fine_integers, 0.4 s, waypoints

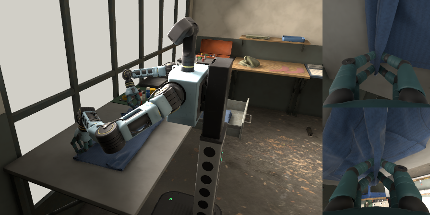R 438 -215 852, -41 29 -87, -67 -74 7, 0, tips 19 -7 132, 19 8 133, -19 7 133, -19 -9 132. L 519 266 792, 27 1 -96, -96 -2 -27, 0, tips 19 9 128, 19 -6 128, -19 -9 128, -19 8 128. Base. Camera -223 1137 1512, 31 -86 -40, -94 -35 3
43794,-21460,85166,-27157,10800,7618,0,1918,-714,13183,1857,795,13258,-1857,659,13284,-1857,-878,13243,51907,26574,79208,-20953,20571,-2778,0,1862,914,12788,1857,-644,12759,-1857,-856,12834,-1857,771,12816,0,0,0

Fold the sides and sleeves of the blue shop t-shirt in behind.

42125,-21393,83013,-28921,9945,6299,27,1896,2498,11042,1857,-3599,9562,-1857,-3694,9515,-1857,3394,9657,51291,26525,78652,-20702,20342,-3165,0,1859,-1267,11487,1857,2505,10361,-1857,2553,10320,-1857,-2506,10331,39,21,0
